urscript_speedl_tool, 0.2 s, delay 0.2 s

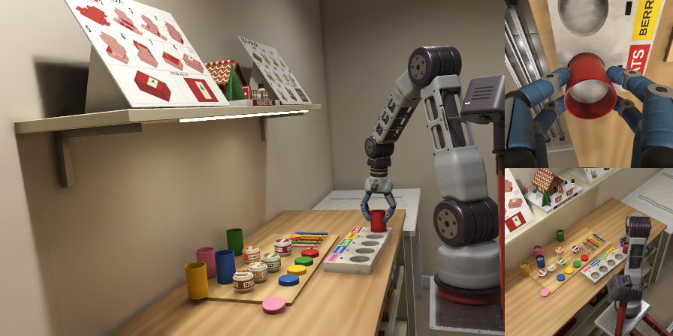R 413 385 1582, -5 99 10, -90 -9 42, 39, tips 19 -27 146, 18 28 146, -18 28 147, -18 -27 146. Base. Camera 467, -1 11 99, 100 9 0

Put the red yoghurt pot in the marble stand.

speedl(in_tool([0.000, 0.000, 0.000, 0.00, 0.00, 0.00]), a=5)
rq_move(186)
set_thumb([0.001, -0.031, 0.007])
set_index([0.000, 0.045, 0.012])
set_middle([0.000, 0.045, 0.011])
set_ring([0.000, -0.042, 0.010])
set_base([0.000, 0.000, 0.00])
